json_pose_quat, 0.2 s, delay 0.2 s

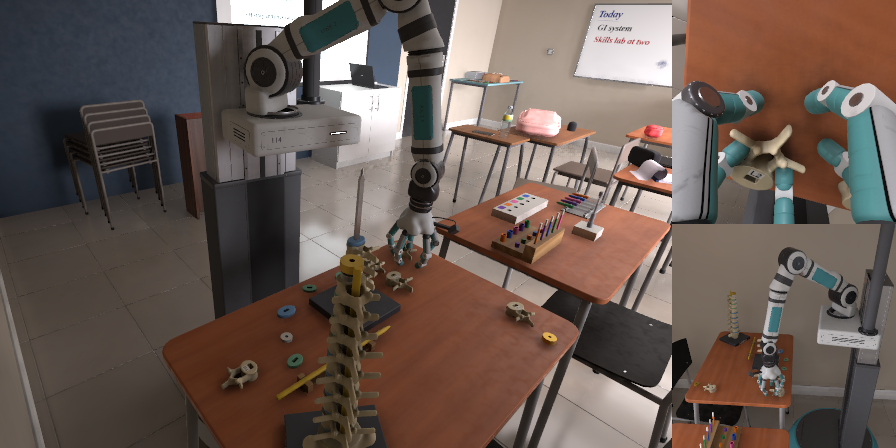R 372 253 18, -7 1 -100, -44 -90 3, 65, tips 0 -40 147, 39 -12 147, 24 33 147, -24 33 146, -39 -13 147. Base. Camera 1011 -488 574, -72 54 -44, 58 81 5
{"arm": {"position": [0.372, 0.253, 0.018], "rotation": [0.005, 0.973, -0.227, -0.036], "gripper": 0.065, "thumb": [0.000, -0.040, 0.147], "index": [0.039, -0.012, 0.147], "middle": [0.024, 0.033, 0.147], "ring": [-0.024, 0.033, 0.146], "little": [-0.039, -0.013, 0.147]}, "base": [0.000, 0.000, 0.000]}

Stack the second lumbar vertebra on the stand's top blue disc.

{"arm": {"position": [0.368, 0.253, 0.016], "rotation": [0.009, 0.971, -0.226, -0.078], "gripper": 0.048, "thumb": [0.000, -0.029, 0.147], "index": [0.027, -0.009, 0.147], "middle": [0.017, 0.024, 0.147], "ring": [-0.023, 0.031, 0.147], "little": [-0.037, -0.012, 0.147]}}
